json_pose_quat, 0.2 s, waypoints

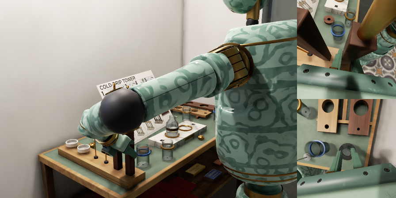R 355 -575 93, 34 9 -94, 26 -97 0, 25. L 378 255 108, -7 -70 -71, -99 11 -1, 23. Base. Camera -215 984 564, 55 -79 -27, -82 -57 -2
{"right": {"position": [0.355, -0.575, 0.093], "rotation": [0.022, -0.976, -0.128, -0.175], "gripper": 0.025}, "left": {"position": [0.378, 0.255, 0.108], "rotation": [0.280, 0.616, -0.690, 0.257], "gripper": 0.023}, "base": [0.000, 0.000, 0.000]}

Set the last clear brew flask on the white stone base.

{"right": {"position": [0.357, -0.572, 0.114], "rotation": [0.021, -0.976, -0.127, -0.176], "gripper": 0.000}, "left": {"position": [0.378, 0.256, 0.107], "rotation": [0.280, 0.616, -0.690, 0.256], "gripper": 0.000}, "base": [0.000, 0.000, -0.001]}
